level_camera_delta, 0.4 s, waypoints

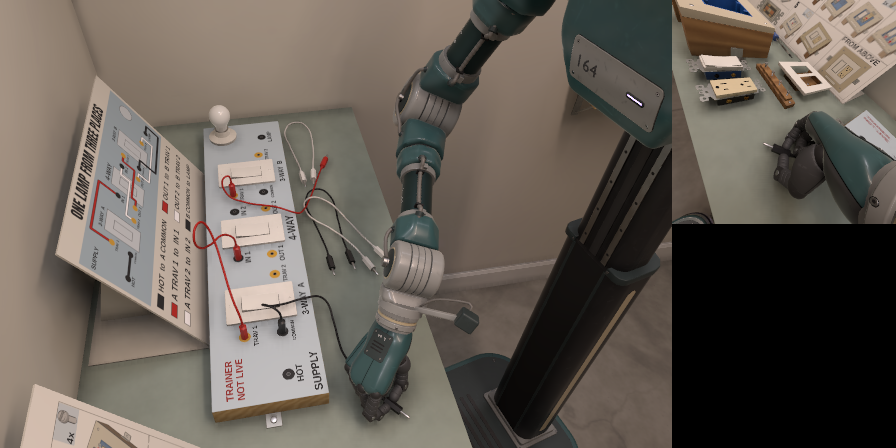R 86 791 373, 17 97 -16, -68 0 -73, 0, tips 17 35 105, 19 56 108, 7 43 69, -9 40 61, -21 40 55. Base. Camera 787, 1 72 69, 100 -1 0

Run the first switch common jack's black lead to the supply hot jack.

R500476500500500500500t500503499i501495498m500500496r500501497l500500497 B500500500
